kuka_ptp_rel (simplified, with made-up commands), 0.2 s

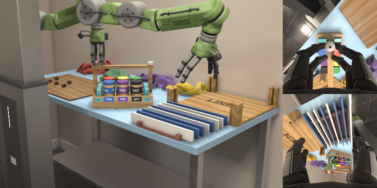R joints 70 16 60 24 129 154 -113, 290 -607 223, 11 33 -94, -95 31 0, 126, tips 18 -74 147, 18 74 147, -18 74 147, -18 -74 147. L joints -57 -46 86 70 125 142 46, 252 -67 208, 0 0 -100, 72 69 0, 21, tips 19 18 147, 18 -19 146, -18 -13 145, -18 12 145. Torso joints 848. Base. Camera -818 -1402 532, 69 67 -27, 70 -71 0

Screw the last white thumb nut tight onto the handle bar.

L: PTP_REL {A1 -1.37, A2 0.05, A3 0.27, A4 -0.45, A5 -0.19, A6 0.17, A7 -20.81}
L: GRIP(6.5)
L: SET_thumb({thumb_x 0.1, thumb_y 1.8, thumb_z 1.0})
L: SET_index({index_x 0.0, index_y -2.7, index_z 0.9})
L: SET_middle({middle_x 0.0, middle_y -2.0, middle_z 0.8})
L: SET_ring({ring_x 0.0, ring_y 3.1, ring_z 0.7})
